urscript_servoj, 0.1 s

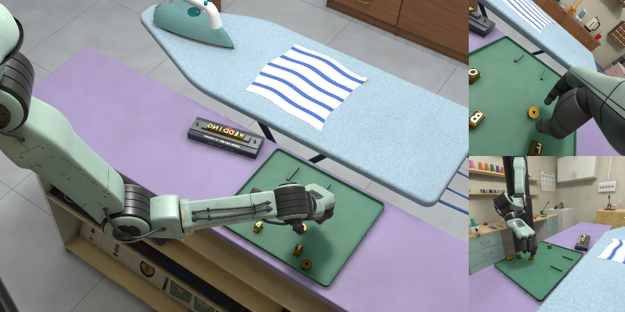R joints 25 19 77 28 -71 -50, 649 -147 53, -1 0 -100, 92 38 0, 19, tips 20 30 148, 20 83 150, 8 52 89, -13 48 79. Torso joints 762. Camera 43 -875 1408, 31 57 -76, 87 -49 -1
servoj([0.4292, 0.3288, 1.3480, 0.4833, -1.2467, -0.8735])
rq_move(213)
set_thumb([0.020, 0.030, 0.148])
set_index([0.020, 0.083, 0.150])
set_middle([0.008, 0.052, 0.089])
set_ring([-0.013, 0.048, 0.079])
set_torso([0.762])

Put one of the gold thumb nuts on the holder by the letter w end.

servoj([0.4290, 0.3257, 1.3529, 0.4820, -1.2449, -0.8743])
rq_move(206)
set_thumb([0.019, 0.027, 0.148])
set_index([0.020, 0.085, 0.150])
set_middle([0.008, 0.052, 0.090])
set_ring([-0.013, 0.049, 0.080])
